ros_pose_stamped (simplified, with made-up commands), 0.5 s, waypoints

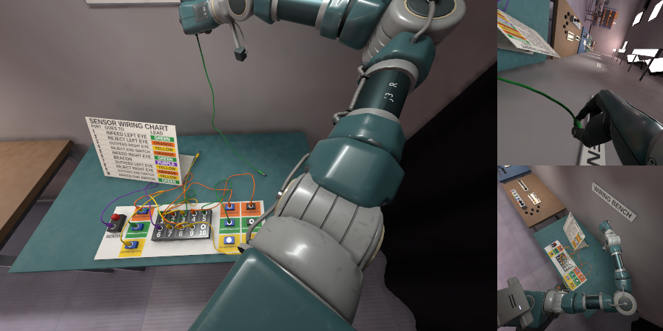R 611 -467 566, 76 -48 -44, 55 84 2, 3, tips 14 32 124, 16 57 126, 7 45 63, -10 44 55, -22 42 51. Base. Head -53 55. Camera 97 -64 750, 35 -45 -82, -80 -61 0
pose: {position: {x: 0.6111, y: -0.4673, z: 0.5657}, orientation: {x: 0.247, y: 0.811, z: -0.141, w: 0.512}}
gripper: {position: 0.0033}
thumb: {thumb_x: 0.0140, thumb_y: 0.0325, thumb_z: 0.1245}
index: {index_x: 0.0158, index_y: 0.0569, index_z: 0.1263}
middle: {middle_x: 0.0066, middle_y: 0.0447, middle_z: 0.0628}
ring: {ring_x: -0.0100, ring_y: 0.0435, ring_z: 0.0553}
little: {little_x: -0.0222, little_y: 0.0423, little_z: 0.0508}
base: {forward: 0.0000, left: 0.0000, turn_left: 0.000}
head: {pan: -0.919, tilt: 0.957}

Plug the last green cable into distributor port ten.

pose: {position: {x: 0.6109, y: -0.4677, z: 0.5656}, orientation: {x: 0.248, y: 0.811, z: -0.141, w: 0.512}}
gripper: {position: 0.0000}
thumb: {thumb_x: 0.0167, thumb_y: 0.0468, thumb_z: 0.1203}
index: {index_x: 0.0178, index_y: 0.0429, index_z: 0.1213}
middle: {middle_x: 0.0065, middle_y: 0.0447, middle_z: 0.0627}
ring: {ring_x: -0.0101, ring_y: 0.0436, ring_z: 0.0551}
little: {little_x: -0.0219, little_y: 0.0423, little_z: 0.0510}
base: {forward: -0.0001, left: -0.0004, turn_left: 0.000}
head: {pan: -0.919, tilt: 0.955}
